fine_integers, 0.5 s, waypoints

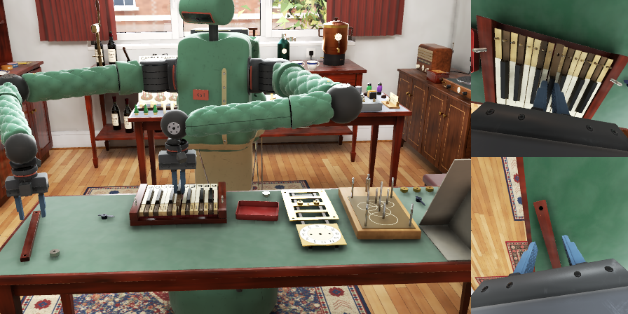R 776 -462 838, 0 0 -100, -35 94 0, 50. L 660 -36 882, 0 0 -100, 14 -99 0, 11. Base. Camera 2026 288 1490, -93 -10 -34, -10 99 -1
77643,-46183,83794,5599,-30898,-54,4987,65972,-3601,88226,-31328,-2255,8,1087,0,0,0

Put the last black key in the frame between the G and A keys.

77554,-46217,83821,5599,-30896,-52,4987,65773,-3621,87626,-31329,-1998,-18,0,13,-65,-7
